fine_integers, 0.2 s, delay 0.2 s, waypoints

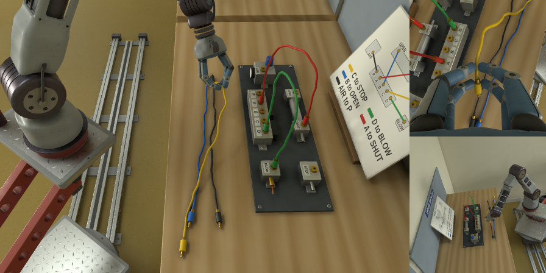R 672 -290 120, -21 -50 -84, -82 56 -12, 2, tips 19 -10 145, 18 8 144, -18 12 145, -18 -14 145. Base. Camera 18 -694 828, 51 36 -78, 58 -82 0
67241,-28967,11984,12045,-23679,5017,227,1870,-1015,14494,1842,812,14401,-1842,1212,14498,-1842,-1356,14512,0,0,0

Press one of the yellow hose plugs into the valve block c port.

67982,-36934,14446,12002,-16862,9130,0,1874,1049,13345,1842,-1933,12752,-1842,-1964,12668,-1842,1838,12675,12,7,6
